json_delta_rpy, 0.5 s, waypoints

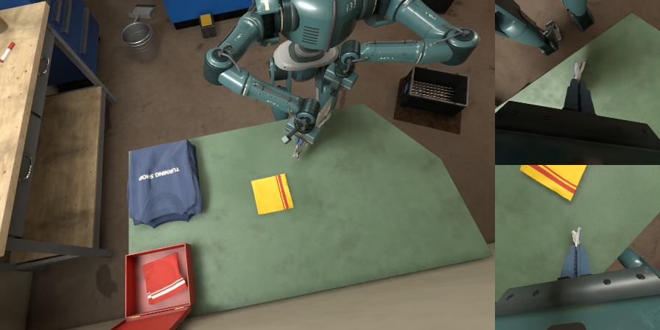R 453 -158 979, -2 -2 -100, -71 -71 3, 2. L 256 31 977, -2 -2 -100, 70 71 -3, 3. Base. Camera 876 -348 1843, -39 -2 -92, 14 99 -8

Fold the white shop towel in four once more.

{"right": {"position": {"x": 10.9, "y": 16.8, "z": -46.3}, "rotation": {"roll": -1.9, "pitch": 1.9, "yaw": 0.0}, "grip": 0.00}, "left": {"position": {"x": 10.6, "y": 15.3, "z": -44.4}, "rotation": {"roll": -2.2, "pitch": 2.1, "yaw": 0.0}, "grip": 0.05}, "base": {"forward": 0.0, "left": -0.1, "turn_left": 0.0}}
